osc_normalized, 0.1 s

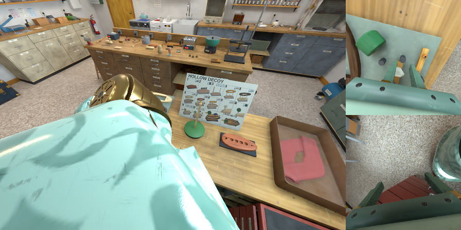R 16 -340 735, -37 -26 -89, 9 94 -31, 110. L 45 541 908, 0 0 -100, -62 -79 0, 33. Base. Head 69 48. Camera 61 74 1484, 24 62 -75, 93 -36 0

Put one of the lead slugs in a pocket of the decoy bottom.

[0.000, 0.000, 0.000, 0.000, 0.000, 0.000, -1.00, 0.017, -0.006, -0.034, -0.001, 0.000, 0.014, 0.40, 0.000, 0.000, 0.000, 0.000, 0.000]
